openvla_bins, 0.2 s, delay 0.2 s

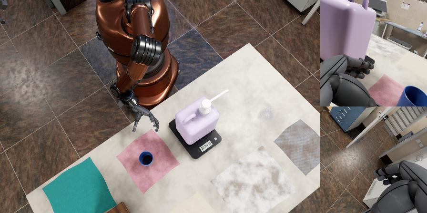R -589 -270 955, 7 34 94, -82 56 -14, 81, tips 13 -10 103, 18 89 104, 3 90 105, -11 90 102. L -66 103 1207, 3 100 8, -100 3 5, 81, tips 12 11 103, 18 -89 104, 4 -90 105, -10 -90 102. Camera 2163, -7 -34 -94

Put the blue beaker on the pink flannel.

done
